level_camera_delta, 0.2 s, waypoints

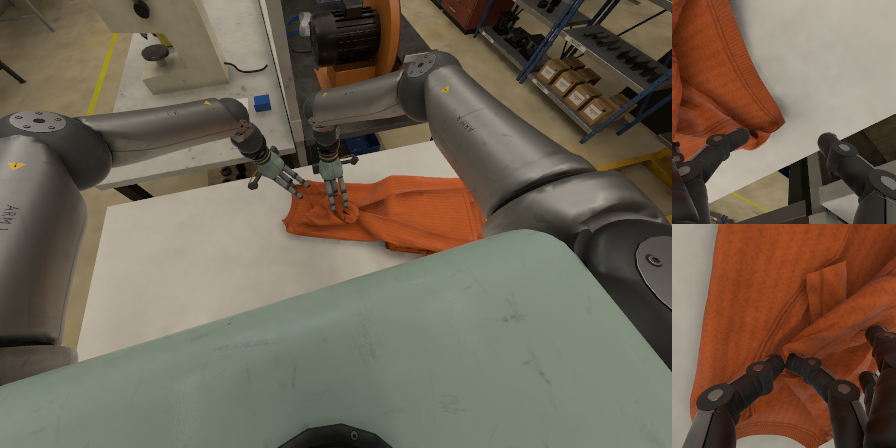R -12 681 468, 7 98 -21, 31 -22 -92, 0, tips 0 -8 145, 23 78 145, 0 7 148, -23 78 145. L -194 643 487, 14 98 16, -86 4 51, 61, tips 0 40 145, 23 -103 129, 0 -39 147, -23 -103 129. Base. Camera 738, 0 90 44, 100 0 0

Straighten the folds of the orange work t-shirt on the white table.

R499501493499500499500t500520490i500501500m500468481r500500500 L500500500501501499501t500501500i500500500r500500500 B500500500
